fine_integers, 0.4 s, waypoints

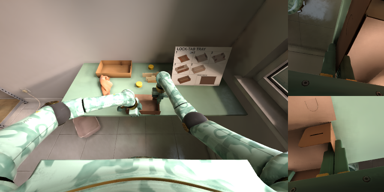R 502 -106 795, -17 3 -98, -2 -100 -3, 0. L 423 33 775, 2 -29 -96, 100 -1 3, 4. Base. Head 0 54. Camera 128 0 1394, 58 0 -81, 0 -100 0
50198,-10617,79471,-31003,298,2663,0,42308,3256,77475,20660,20433,-2737,422,0,0,0,5,9484

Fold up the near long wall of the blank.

50339,-10894,79432,-31196,236,2655,0,42307,4456,78475,20234,20018,-3412,799,7,-13,-9,-1,9484
